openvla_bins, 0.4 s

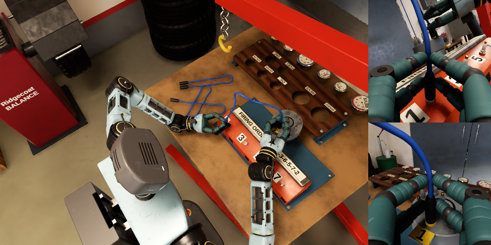R 365 -2 1105, 44 -79 43, 89 32 -33, 3, tips 18 -9 132, 19 11 132, -19 14 132, -19 -11 130. L 168 4 1245, 90 0 -43, -6 99 -12, 2, tips 18 8 131, 19 -10 132, -19 -12 131, -19 13 131. Base. Camera 1215, -12 -50 -86

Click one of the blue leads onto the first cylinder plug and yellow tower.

128 125 122 128 128 128 0 128 128 128 128 128 128 128 128 128 128 128 128 126 126 124 128 128 128 0 128 128 128 128 128 128 128 128 128 128 128 128 128 128 128
